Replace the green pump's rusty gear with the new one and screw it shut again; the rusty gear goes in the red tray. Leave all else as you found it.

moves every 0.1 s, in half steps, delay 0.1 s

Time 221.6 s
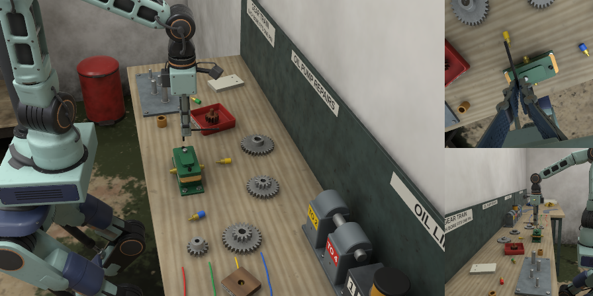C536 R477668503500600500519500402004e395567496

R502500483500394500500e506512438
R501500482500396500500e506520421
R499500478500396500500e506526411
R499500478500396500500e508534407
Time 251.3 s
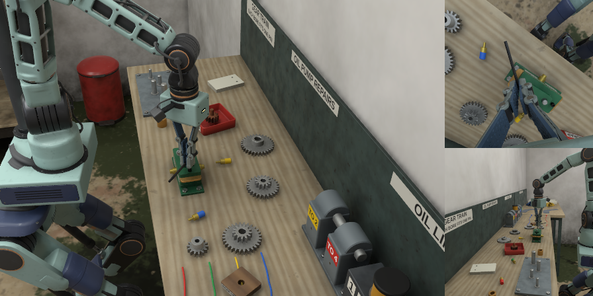C536 R478676482500600499412500548004e401567497

hold
R500500503501524502500
R498500504501546502500
R500500503500534500500
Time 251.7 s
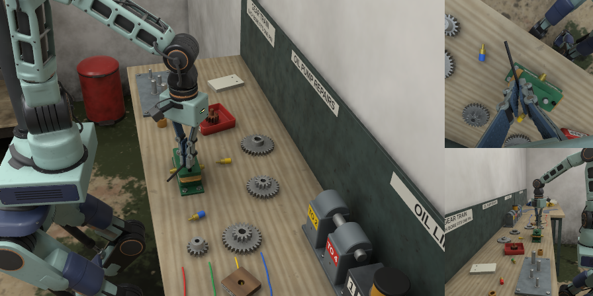C536 R478676482500600499416500555004e401567498

R500500503
hold
hold
R500500503502524499500
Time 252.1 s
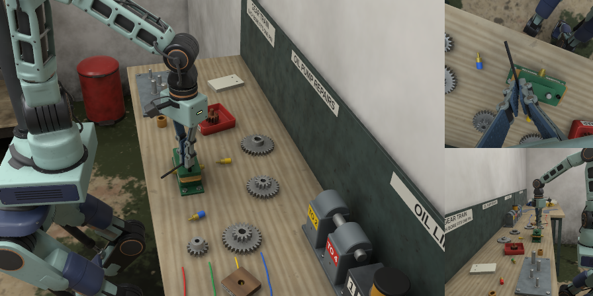C536 R478676482500600499426501567004e401567498

R499500506502544499500
R501500504500532500500
hold
R501500502
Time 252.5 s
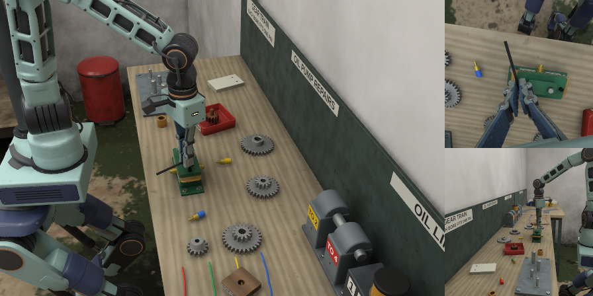C536 R478676483500600499442501582004e401567499

hold
R501500502502504499500
R500500503502524499500
R501500504500542500500
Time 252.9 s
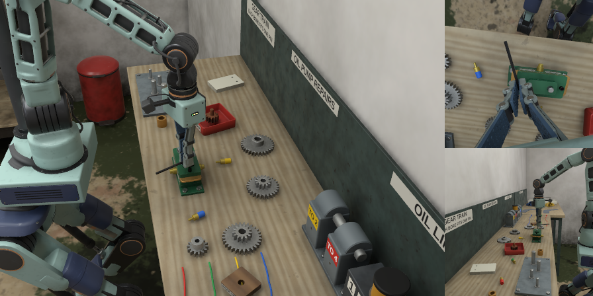C536 R477676483500600499444501583004e401567499

R501500504500530500500
hold
hold
R501500504500524500500
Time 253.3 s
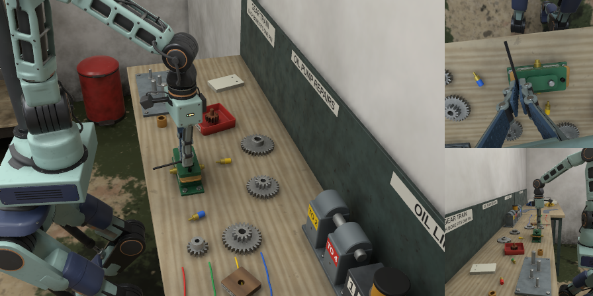C536 R477676483500600499463501593004e400567499

R501500504500546500500
R501500504502534499500
hold
hold
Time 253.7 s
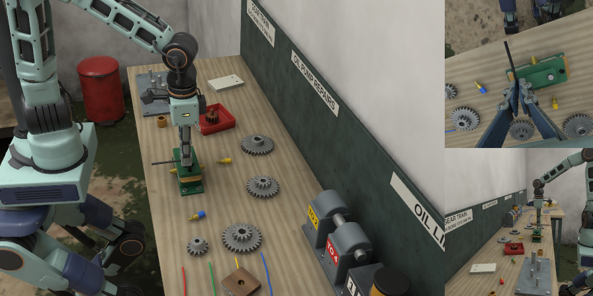C536 R477676483500600499484501599004e400567500

hold
R500496500
R500488500
R502482499500490500500
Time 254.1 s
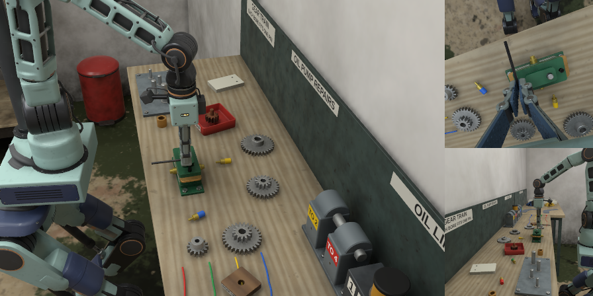C536 R477676483500600499484501599004e400567500

R502480496501450502500
R502478496501408502500
R504486495500392500500
R505494494500386500500
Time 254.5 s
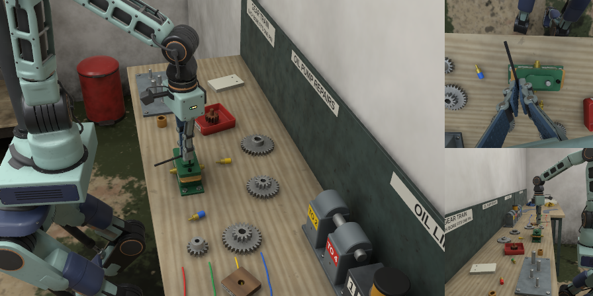C536 R478671483500600500441500581004e399567501

R506498495500384500500e504502492
R508498497500384500500e502500496
R508498501500386500500e503500490
R507498500500388500500
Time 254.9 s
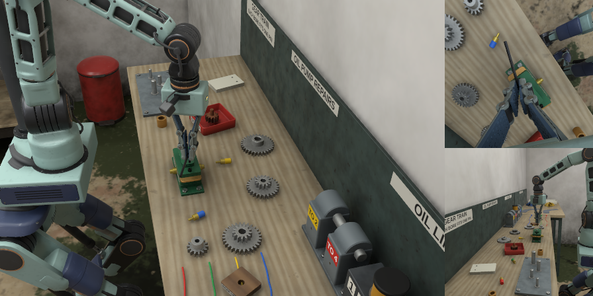C536 R479670482500600499400500507004e400567500

R507498502502386499500
R505498504502386499500
R504498505500386500500e501502484
R504498505500386500500e502502486
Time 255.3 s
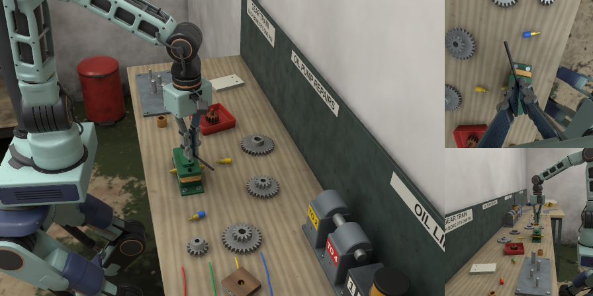C536 R481670483500600500430500428004e400567497

R503498508500386500500
R502498509500386500500e497504480
R499498506500386500500e495504476
R498498507500386500500
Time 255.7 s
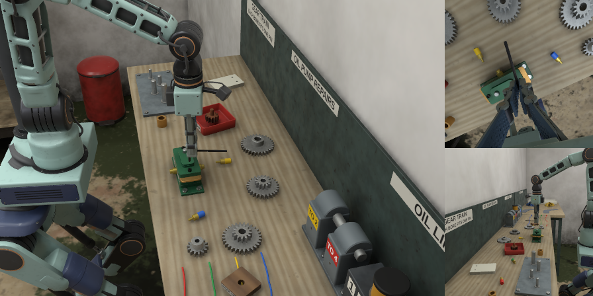C536 R481670484500600499510499400004e400568493

R498498507500384500500
R495498506500386500500e491516434
R492498503501388502500e491522424
R492498503503388500500e493524430
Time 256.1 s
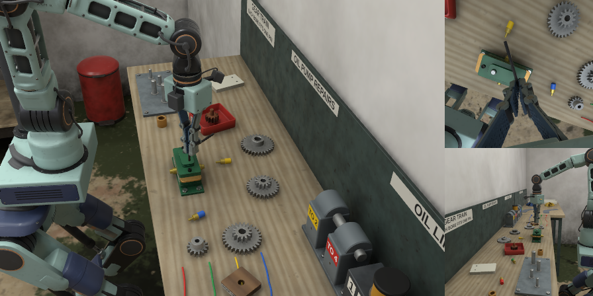C536 R480669486500600499583500444004e398570482

R493500500502388499500
R493498500500386500500
R493498498500384500500
R495498496500394500500
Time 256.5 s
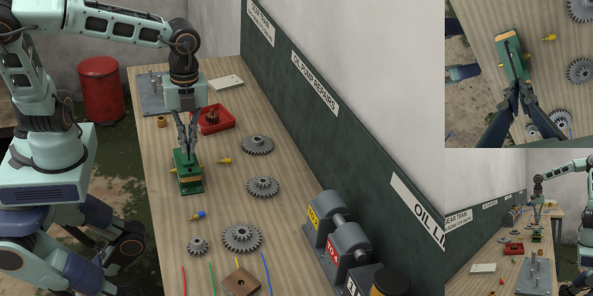C536 R479669486500600500596500527004e396577465

R496500498500434500500
hold
hold
R500500500500500500500
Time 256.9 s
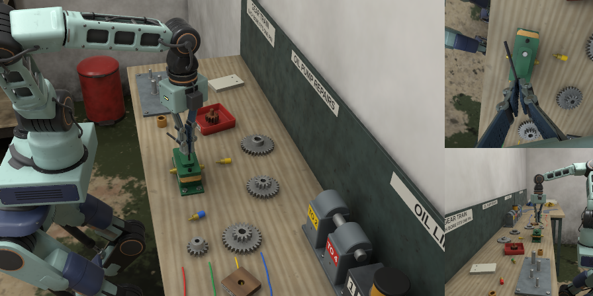C536 R478669485500600500578500563004e397584455

hold
hold
R500508497500498500500
R500520497500496500500
R500526497
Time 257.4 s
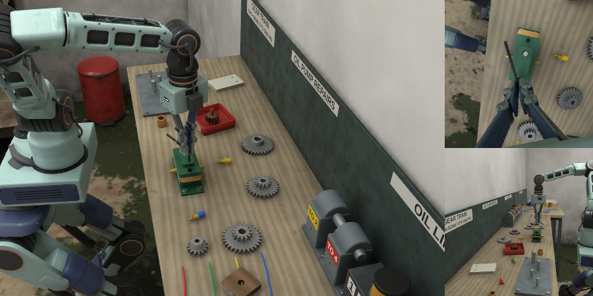C536 R478670485500600500577500564004e398584454

R500526500
R498520501
R500512503
R500508500
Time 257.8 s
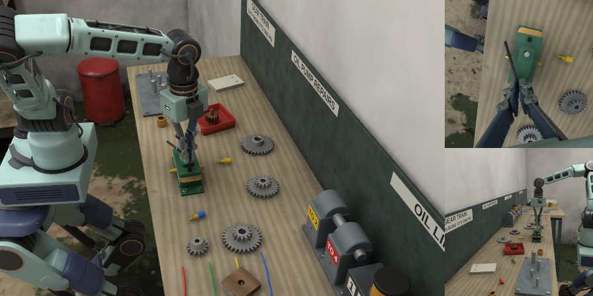C536 R478675485500600500576500564004e399585453

R500506500
R500504500
hold
hold
R503500500500534500500
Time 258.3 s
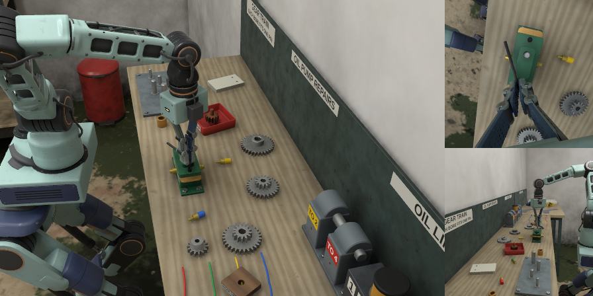C536 R478676485500600500576500564004e399585453

R504500502500564500500
R504500502497548500500
hold
hold
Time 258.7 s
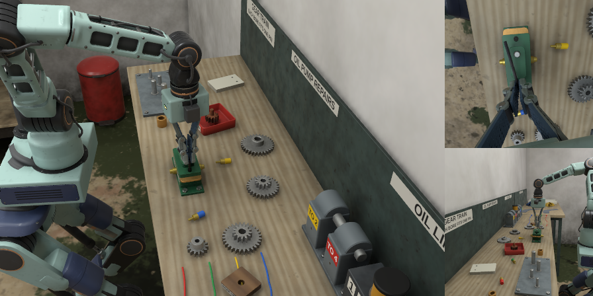C536 R479676486500600500592500538004e399581459

hold
R502500499502524499500
R503500500500546500500
R503500500500534500500
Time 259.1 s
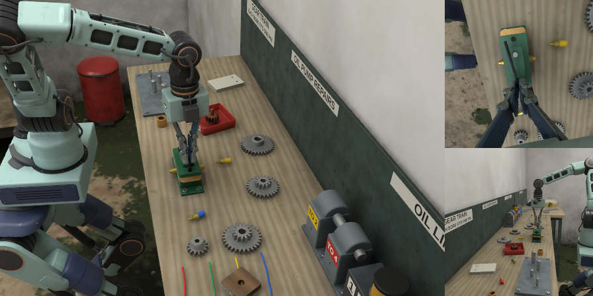C536 R479676486500600500595500531004e399580461

hold
hold
R503500500500526500500
R503500500500546500500
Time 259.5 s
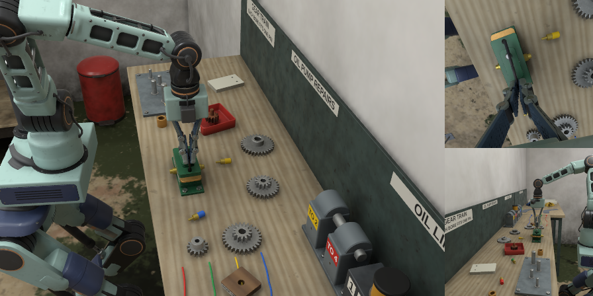C536 R479676486500600500599500516004e399578464

R503500500499532498500
R500500500499512498500
hold
hold
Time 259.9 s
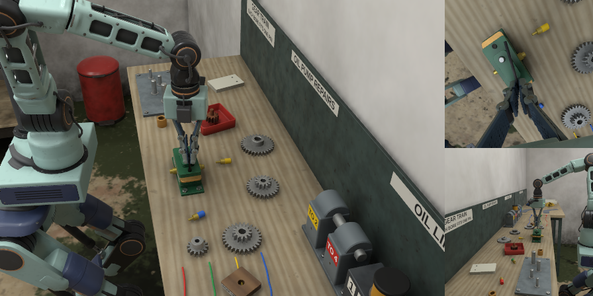C536 R479676486500600500600500493004e399575469

R503500500500524500500
R504500499500546500500
R503500500498534501500
hold
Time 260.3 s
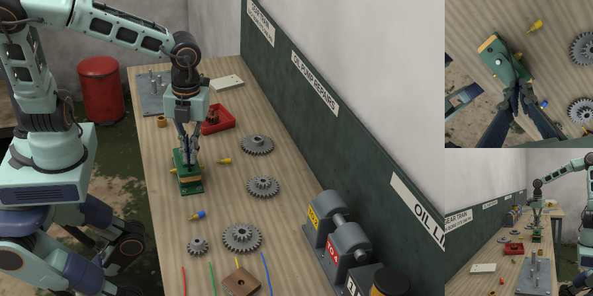C536 R480676485500600500597500476004e399574472

hold
R502500499502526499500
R503500498502546499500
R502500499500534500500
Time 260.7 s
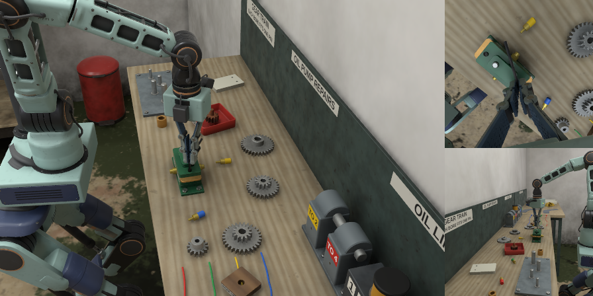C536 R480676485500600500593500463004e399573475

hold
hold
R502500499500524500500
R503500498500546500500
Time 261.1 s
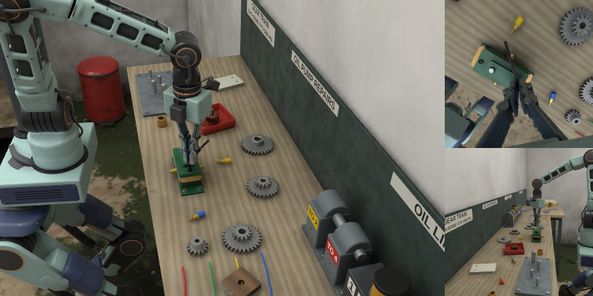C536 R480676485500600500586500450004e399572478

R502500499498534501500
hold
R500500500
hold
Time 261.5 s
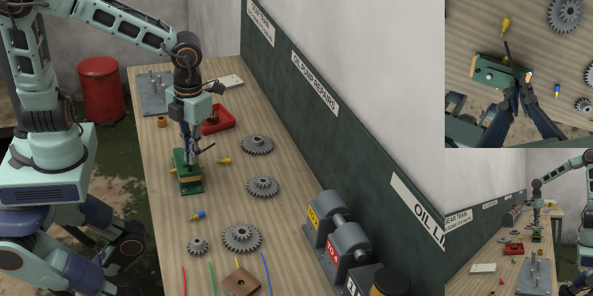C536 R481676485500600499573500432004e400571482

R500500500500504500500
R502500499500526500500
R502500499500544500500
R502500499500532500500
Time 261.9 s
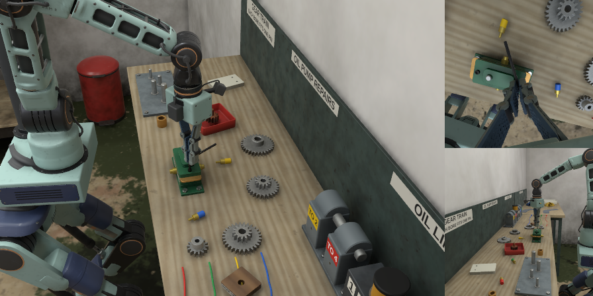C536 R481676485500600500567500426004e401570483

hold
hold
R502500499500526500500
R500500497500546500500
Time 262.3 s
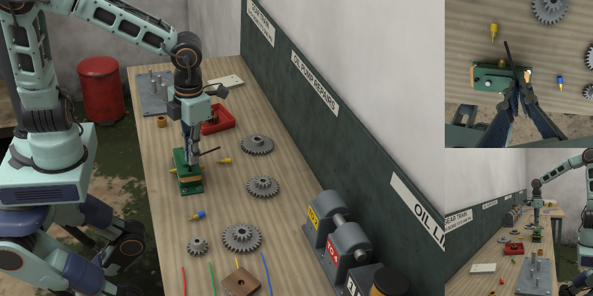C536 R481676485500600500556500417004e401570484

R502500499500532500500
R500500500500510500500
R500500500500502500500
hold
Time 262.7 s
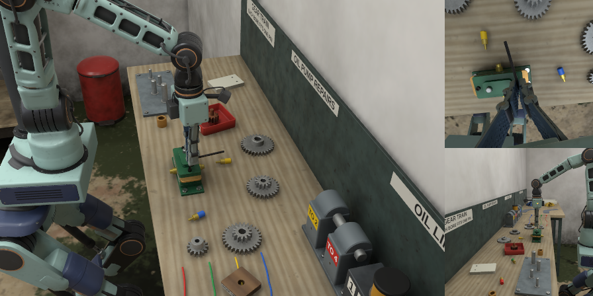C536 R481676484500600500536500407004e401570487

R500500500500504500500
R502500499500526500500
R500500497500544500500
R502500499500532500500
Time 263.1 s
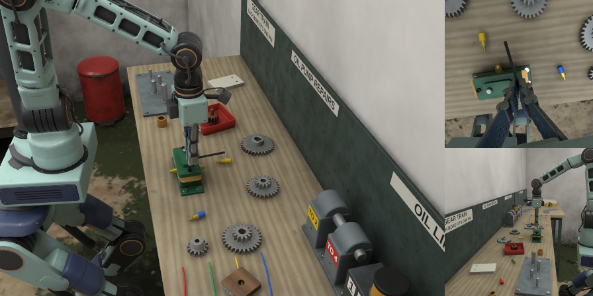C536 R481676484500600500528500404004e402569487

R500500500
hold
hold
R499500498500524500500
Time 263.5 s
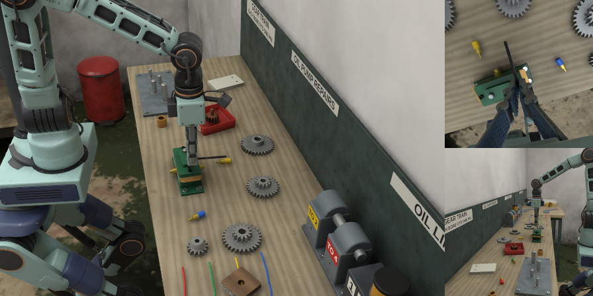C536 R481676484500600500514500401004e402569488

R500500497500546500500e503496518
R499500498500534500500
R500500500
hold
